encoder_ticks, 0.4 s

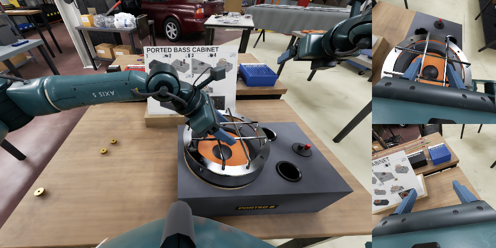R joints 109 71 -90 115 -122 71 55, 551 -349 373, 81 -13 -57, -15 -99 2, 90. L joints 90 22 -87 107 -85 46 -6, 392 -122 250, 1 -73 -68, -100 -1 0, 62. Torso joints 381. Base. Head -2 43. Camera 113 -3 534, 74 -3 -68, -4 -100 0
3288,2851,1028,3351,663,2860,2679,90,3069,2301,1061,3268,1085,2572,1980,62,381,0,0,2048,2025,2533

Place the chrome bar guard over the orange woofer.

3287,2851,1027,3352,662,2858,2680,90,3066,2295,1043,3266,1079,2555,1976,51,381,0,0,2048,2025,2533
